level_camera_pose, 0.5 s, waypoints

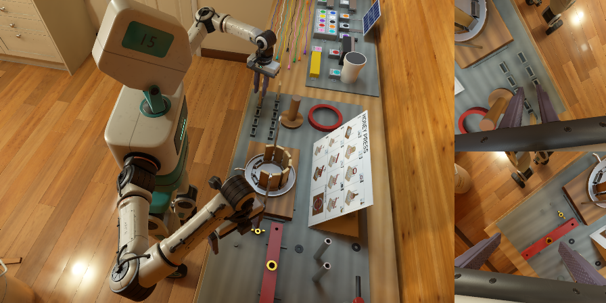R 24 859 324, 0 100 0, 84 0 54, 128. L 145 961 1022, 0 100 0, -84 0 54, 27. Base. Camera 1178, 0 81 59, 100 0 0
R506715331500600500584500554128 L536740505500600500416500554027 B500500500

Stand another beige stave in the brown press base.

L541753533500600500402500521027
